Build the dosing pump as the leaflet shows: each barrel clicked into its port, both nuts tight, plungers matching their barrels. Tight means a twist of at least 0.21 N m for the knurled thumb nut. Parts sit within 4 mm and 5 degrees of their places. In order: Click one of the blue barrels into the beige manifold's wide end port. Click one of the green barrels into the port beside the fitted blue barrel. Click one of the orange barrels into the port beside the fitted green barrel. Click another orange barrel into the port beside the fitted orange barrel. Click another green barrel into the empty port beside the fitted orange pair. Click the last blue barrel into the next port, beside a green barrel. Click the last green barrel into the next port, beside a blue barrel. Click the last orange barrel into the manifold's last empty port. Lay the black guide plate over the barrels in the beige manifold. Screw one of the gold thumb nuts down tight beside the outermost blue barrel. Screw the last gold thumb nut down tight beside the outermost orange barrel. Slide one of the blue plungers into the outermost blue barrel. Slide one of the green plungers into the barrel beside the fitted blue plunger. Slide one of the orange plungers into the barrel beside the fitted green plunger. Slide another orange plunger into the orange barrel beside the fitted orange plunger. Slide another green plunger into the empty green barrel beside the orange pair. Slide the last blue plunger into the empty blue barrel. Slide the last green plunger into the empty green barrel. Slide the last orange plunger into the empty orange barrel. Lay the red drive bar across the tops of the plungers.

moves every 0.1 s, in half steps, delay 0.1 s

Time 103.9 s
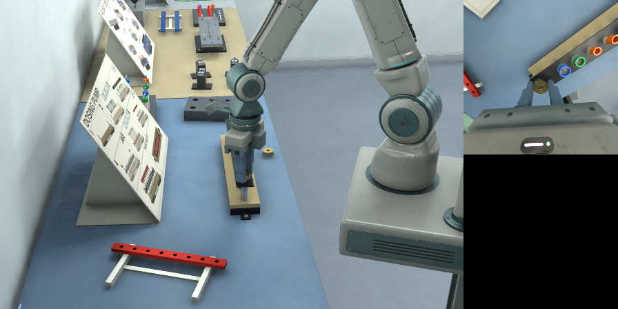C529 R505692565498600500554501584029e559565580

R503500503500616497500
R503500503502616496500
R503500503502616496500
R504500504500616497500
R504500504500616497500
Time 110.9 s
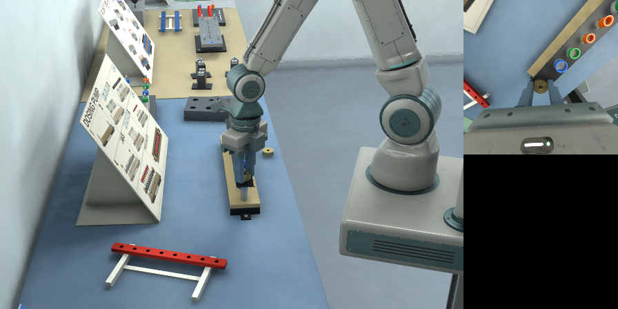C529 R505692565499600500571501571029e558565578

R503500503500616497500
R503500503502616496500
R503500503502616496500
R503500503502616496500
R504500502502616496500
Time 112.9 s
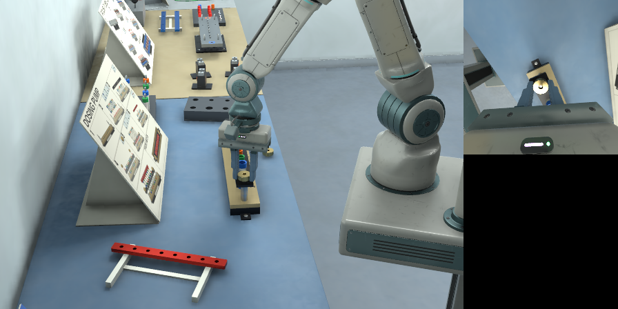C529 R505693564499600497407500537029e558565555

R500496500499614499500
R500496500499614499500
R500496500500612500500
R500496500500592500500
R500496500500566500500
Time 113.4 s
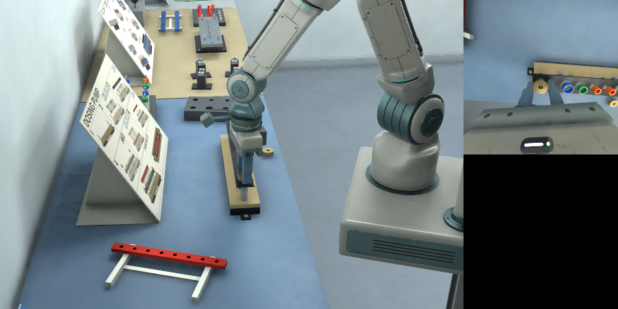C529 R505693564498600498485501599029e558566548

R500496500500536500500
hold
hold
R500496500500476500511
R500496500500448500500
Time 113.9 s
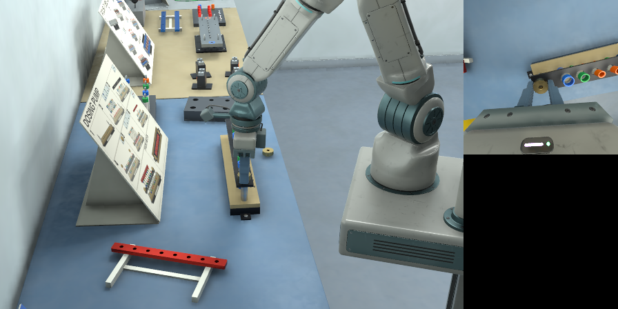C529 R505693564498600499506501600028e558567544

R500496500500418500500
R500496500500396500500
R499496499500386500500
R501498499500386500500
R501502499500386500500
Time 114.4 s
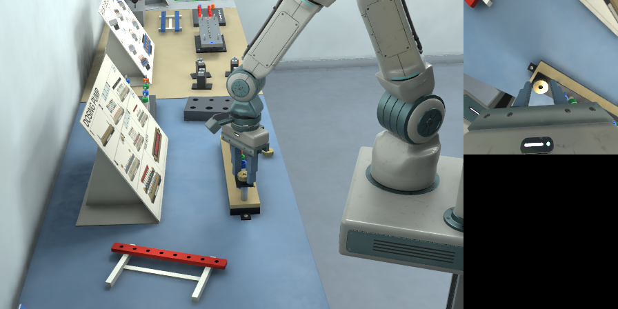C529 R505692564498600497428501569039e558565552

R503502500500384500500
R501500499500384500500
R503500500500386500500
R501500501500386500500
R501500501499384501500
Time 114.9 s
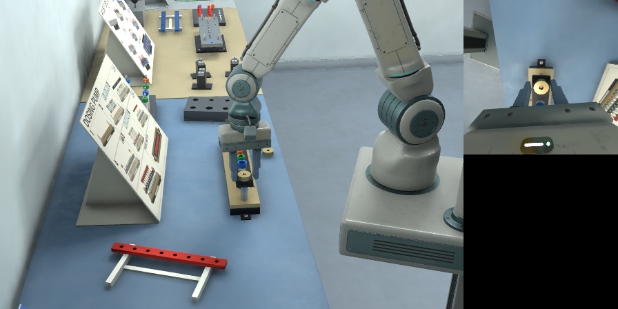C529 R505692564501600497405500470039e558565558

R500500500499384501500
R501500499500386500500
R501500501500386500500
R501500501499384501500
R501500501499384501500
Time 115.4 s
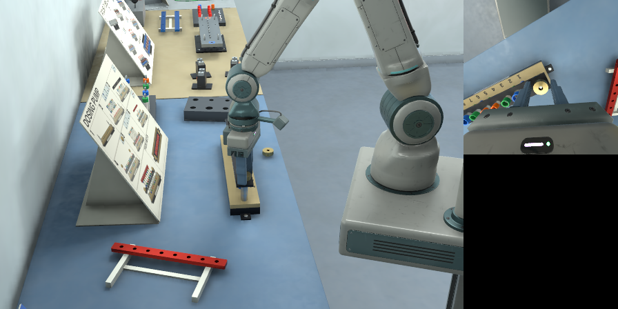C529 R505692565502600498481498402039e558564564

R500500500501384501500
R499502501501386501500
R499502501499386501500
R500500503499384501500
R500498500499384501500
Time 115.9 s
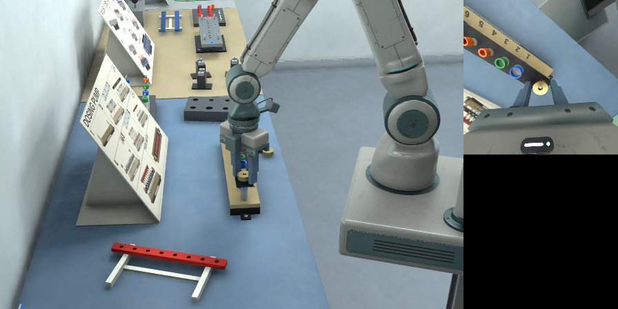C529 R505693565502600499578498437039e557565570

R500500500500386503500
R500500500500386503500
R500500500499384501500
R500500500499384501500e501502518
R499500501500386503500
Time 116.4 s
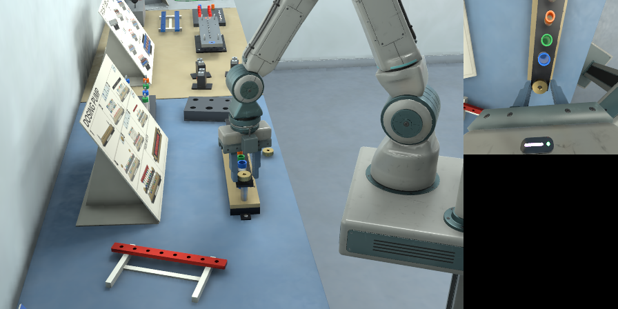C529 R505692565500600500592500539039e558565576

R500500500500386503500
R500500500499384501500
R499500499499388501500
R499500499500410503500
R500500500500434503500
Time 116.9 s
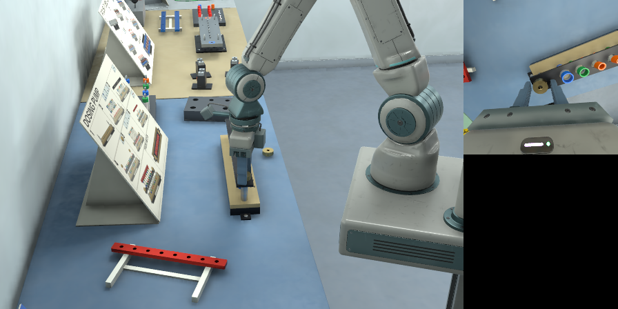C529 R505692565499600499513501599039e558566583

R500500500500464500500
R500500500500492500480
R500500500500524500500
R501500501500550500500
R501500501500580497500
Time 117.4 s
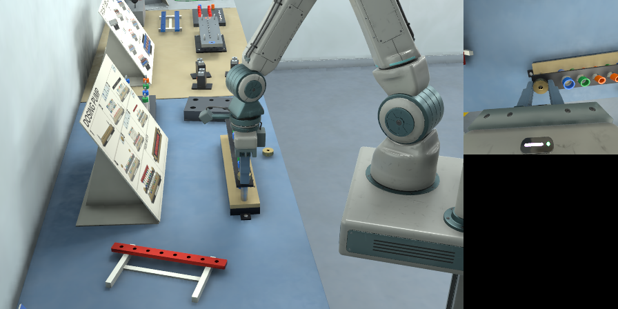C529 R505692565498600499503501600029e558567585

R501500501500604497500
R501500501500614497500
R501500501500616497500
R503500503500616497500
R503500503503616497500
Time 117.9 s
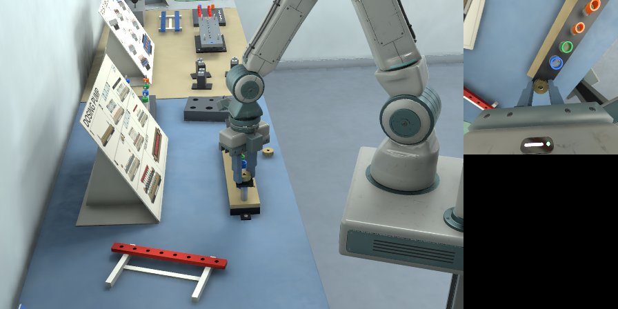C529 R505692565499600499584501554029e558565578

R504500502502616496500
R504500502502616496500
R504500502500614497500
R504500502500614497500
R504500502502616496500
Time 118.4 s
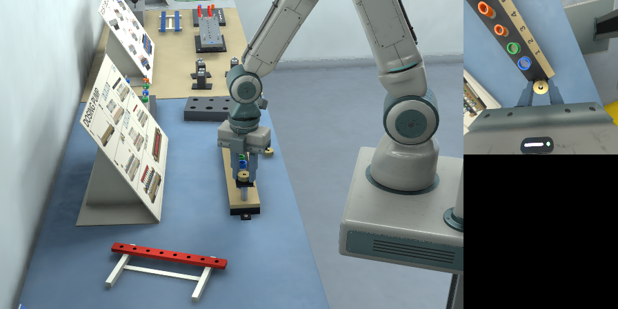C529 R505693565500600500588500452029e558565571

R506500500500616494500
R506500500499616496500
R504500499500616497500
R504500499500616497500
R504498499500614497500
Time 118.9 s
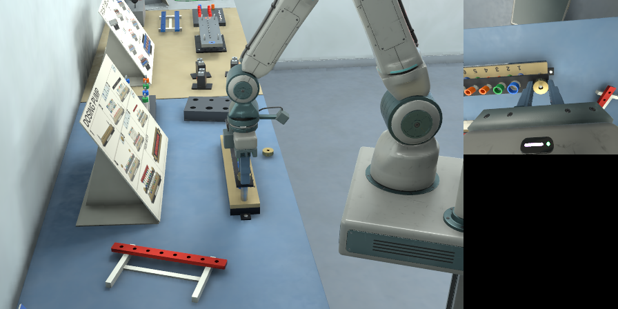C529 R505693565501600499499499400029e557565566

R504498499499614499500
R504498499499616499500
R501498499499616499500
R501498499499616499500
R501498499499616499500
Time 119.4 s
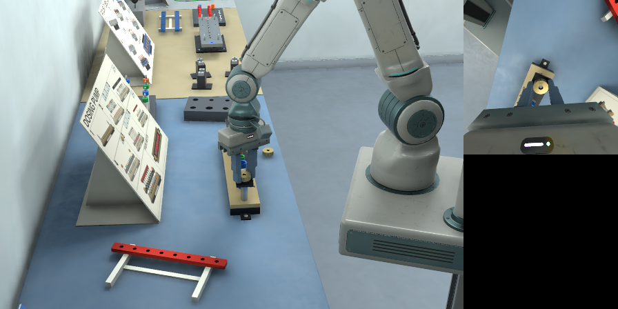C529 R505693564500600497412499453029e558565561

R501498499499614499500
R501498499499614499500
R501498499500616497500
R500498500500616497500
R500498500500616500500
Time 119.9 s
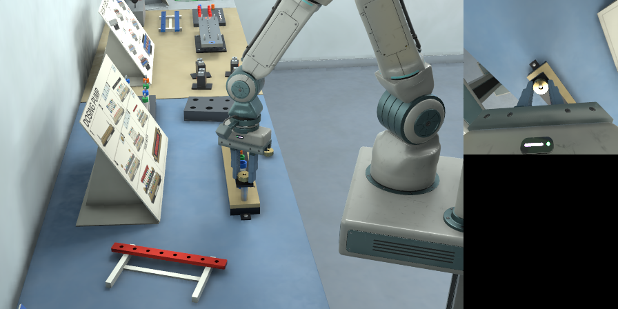C529 R505693564499600497417501556029e558565554

R500496500500616500500
R500496500500610500500
R500496500500590500500
R500496500500566500500
R500496500500536500500
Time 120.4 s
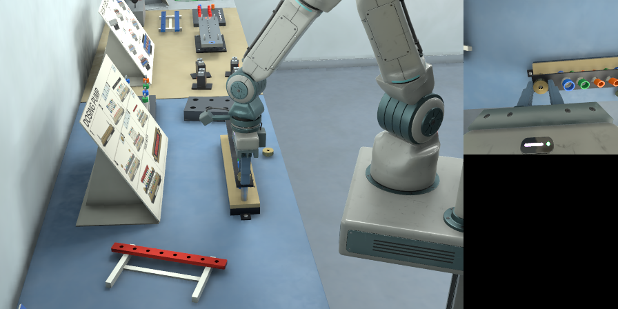C529 R505693564498600499497501600029e558566546

hold
hold
R500496500500476500511
R500496500500448500500
R500498500500420500500
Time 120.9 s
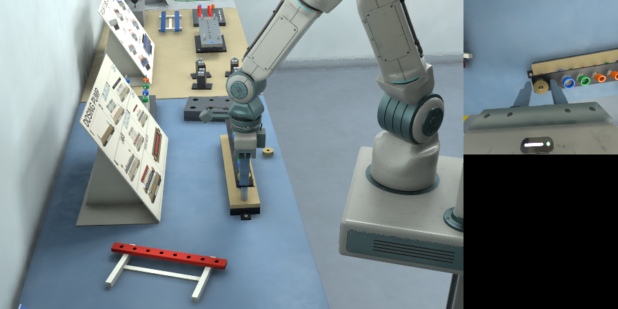C529 R505693564498600499495501600040e558567545

R501500499500398500500
R501502499500386500500
R503500500500384500500
R501500501500384500500
R500500500500384500500
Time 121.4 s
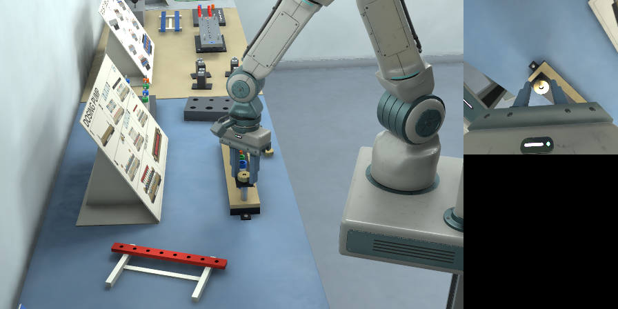C529 R505693564499600497415501552040e558565553

R501502499500386500500
R501500499499386501500
R503500500499384501500
R501500501500384500500
R500500500500386500500
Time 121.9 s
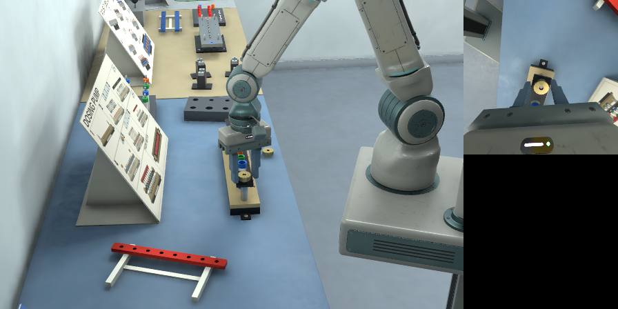C529 R505693564501600497414499450040e558565560

R500500500500386500500
R501500501499384501500
R501500501499384501500
R501500501499386501500
R500500500501386501500
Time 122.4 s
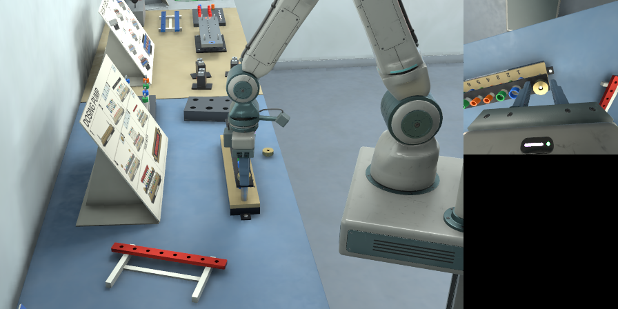C529 R505693564502600498503498400040e557565566

R500500500501384501500
R501500501499384501500
R500500503499386501500e500500514
R499500501499386501500
R499500499501384501500
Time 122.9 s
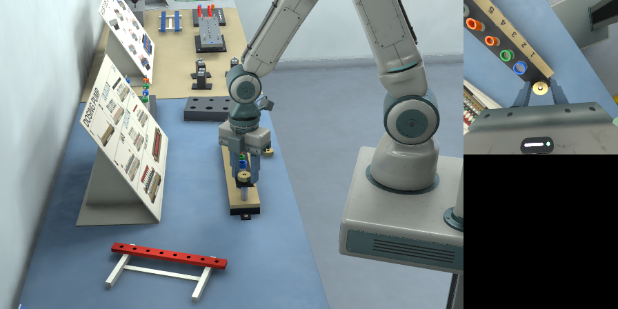C529 R505693565501600500589499455040e557565571

R500500503500384503500
R501500501499384501500
R500502500499386501500
R499502499500386503500
R499500499500384503500
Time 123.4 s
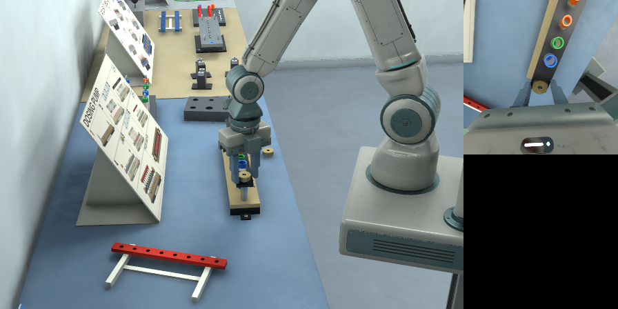C529 R505693565500600500582500557040e557565577

R500498500499384501500
R500500500499390501500
R500500500499410501500
R499500499499434501500
R499500499499464501500
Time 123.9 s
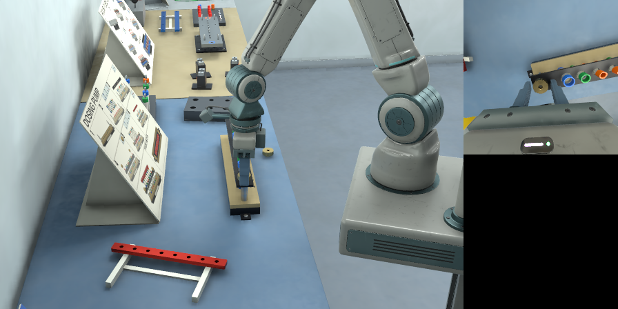C529 R505693565499600499501501600040e558567585

R500500500500492500480
R500500500500524500500
R500500500500552500500
R500500500501582499500
R501500501501606499500
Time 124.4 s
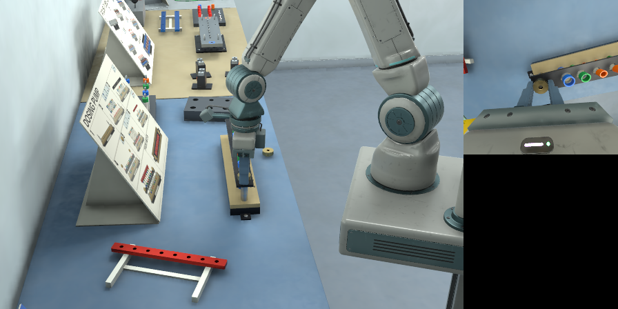C529 R505693565498600499517502599029e558567585

R501500501501616499500
R501500501500618497500
R501500501500620497500
R503500503502620496500
R503500503502618496500
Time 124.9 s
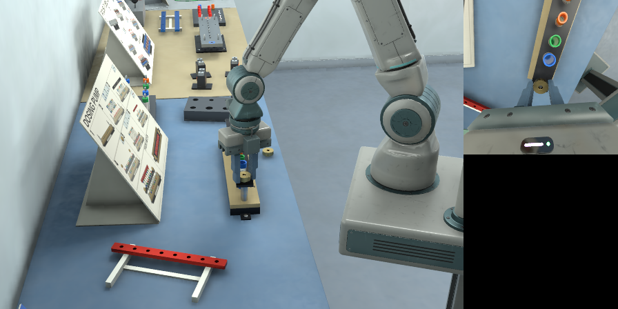C529 R505693565499600500595501531029e558565577

R504500502502618496500
R504500502500618497500
R504500502500618497500
R504500502500620497500
R506500500499620496500
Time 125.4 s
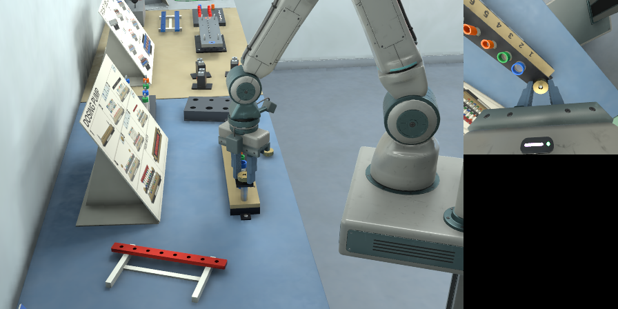C529 R505693565500600500571499430029e557565570

R506500500499618496500
R506500500499618496500
R504498499500618497500
R504498499500618497500
R504498499500618497500
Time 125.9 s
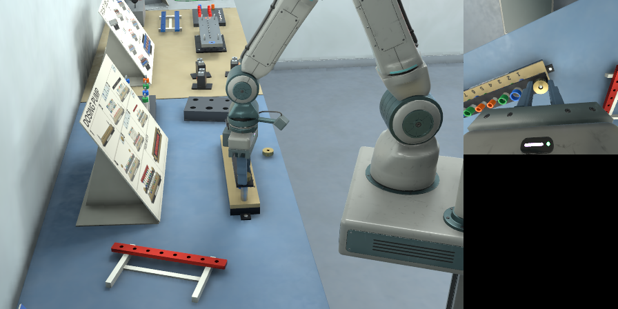C529 R505693565501600498469498405029e557565565

R503498497499618499500
R503498497499618499500
R503498497499618499500
R503498497499620499500
R501498499499620499500
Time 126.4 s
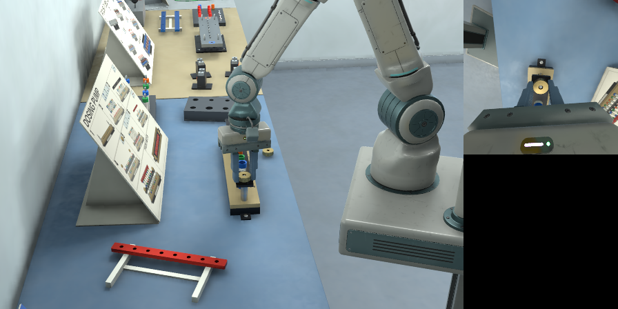C529 R505693565500600497401499485029e557565559

R500498497499618499500
R500498497499618499500
R500496497499618499500
R499496499499614499500
R499496499500598500500
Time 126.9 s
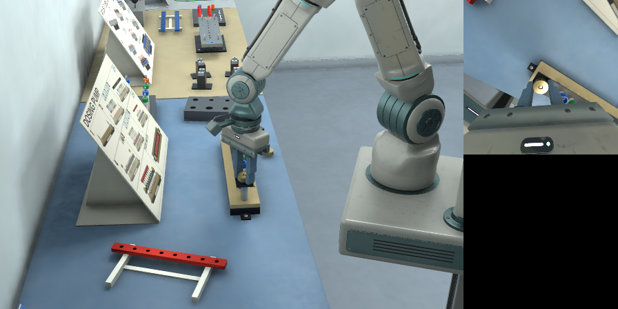C529 R505693564499600498442501582029e558565552

R500496500500580500500
R500496500500560500500
R500496500500546500500
R500496500500532500500
R500496500500522500500
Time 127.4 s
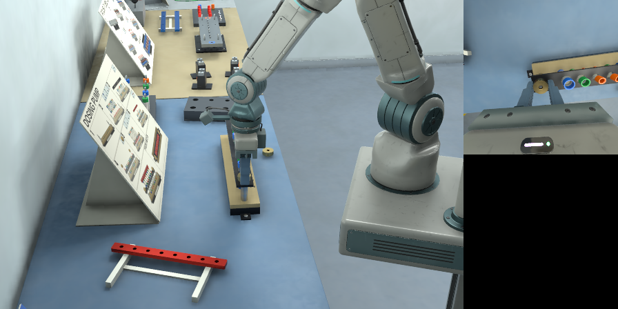C529 R505694564499600499500501600029e557567545

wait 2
R500496500500500500500
hold
R500496500500502500500
R500496500500512500500
R500496500500522500500e503504483
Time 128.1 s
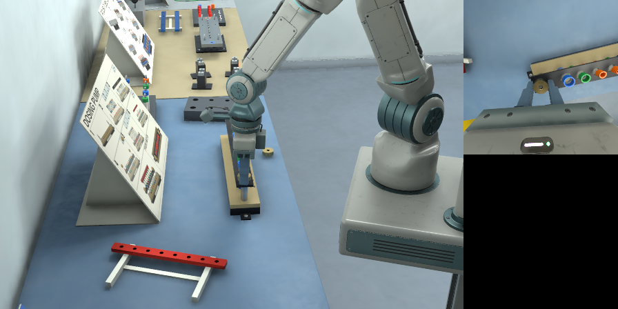C529 R505694564499600499509501600029e557567544

R500496500500524500500
R499494501500518500500e501506480
R499494501500510500500
hold
hold
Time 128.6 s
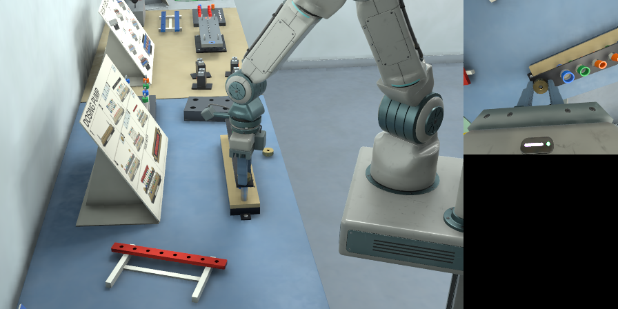C529 R505694564499600499524501597029e557568540

R499496501500500500515
hold
hold
R501500499
hold
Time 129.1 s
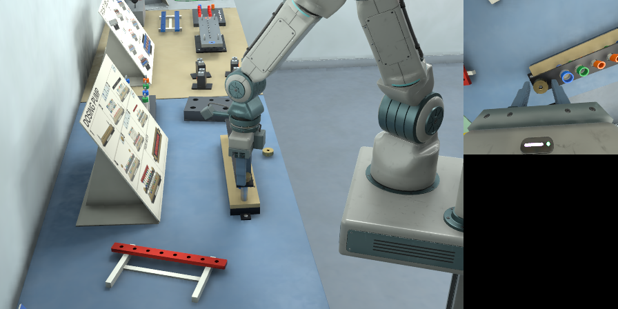C529 R505693564499600499524501597044e557568540

hold
hold
R501500501500478500496
R500500500500454500500
R500500500500426500500
R500500500500406500500
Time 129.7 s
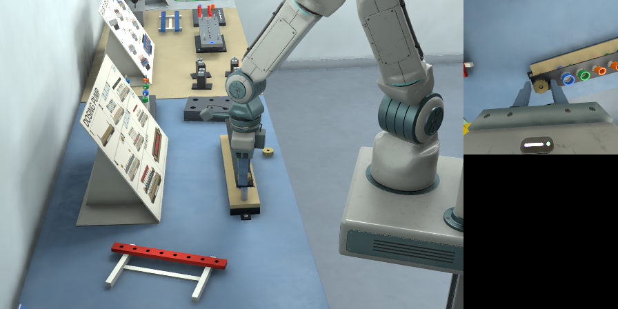C529 R505693564499600499508501600040e557568542

R500500500500398500500
R500500500499396501500
R501500499499394501500
R503500500500398500500
R500500500500416500500
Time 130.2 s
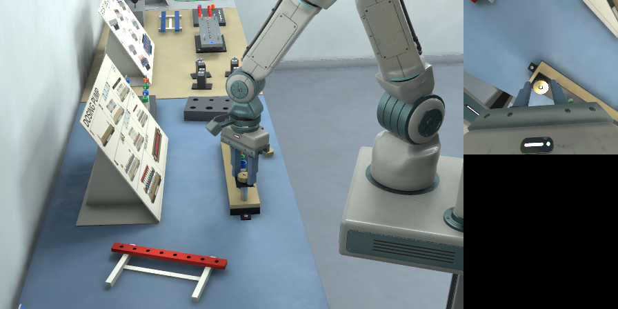C529 R505693564499600497425501566040e558566551

R500500500500440500480
R500500500500468500500
hold
hold
R501500499500504500500
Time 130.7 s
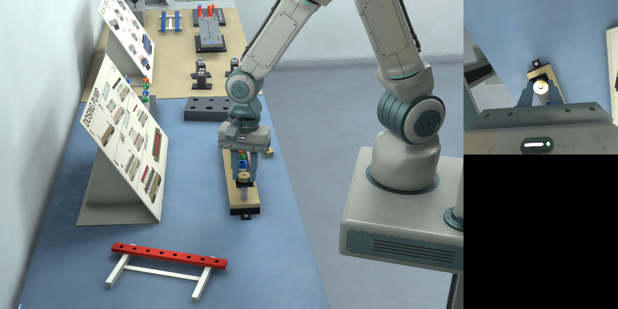C529 R505693564500600497403500524029e557565554

R501500499500518500500
R500500500500538500500
R500500500500564500500
R500500500500582500500
R500500500500590500500
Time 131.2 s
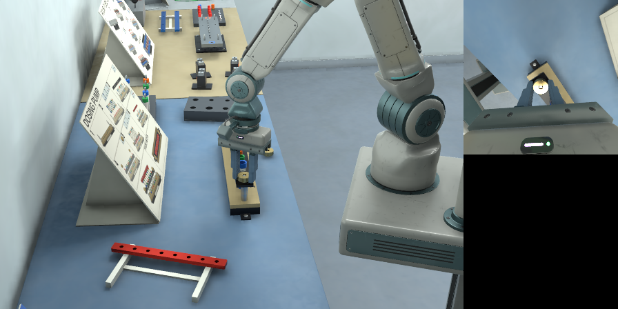C529 R505693564499600497413501550029e557565552

R500498500500590500500
R500498500500578500500
R500500500500562500500
R501500501500548500500
R501498501500536500500
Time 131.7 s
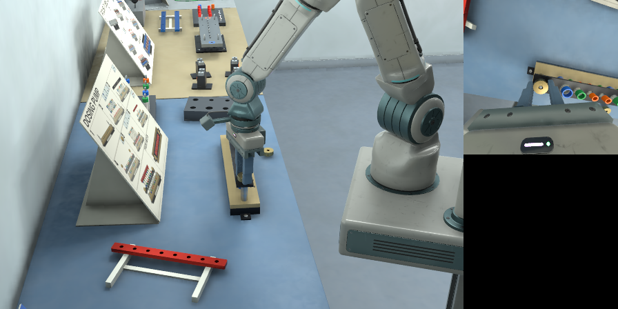C529 R505693564499600498468501595030e558566546

R500498500500526500500
R500500500500518500500
hold
hold
R500500500500514500500
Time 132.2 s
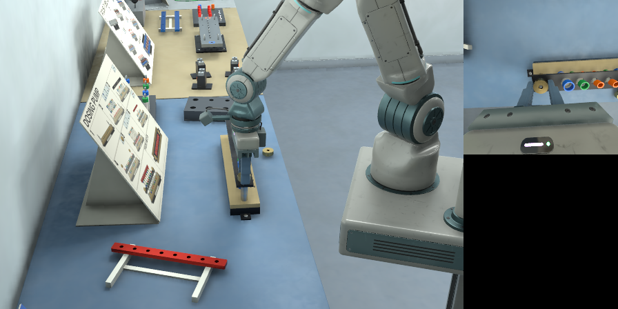C529 R505693564499600499489501599029e558567544

R500500500500524500500
R500500500500524500500
R500500500500520500500
hold
hold
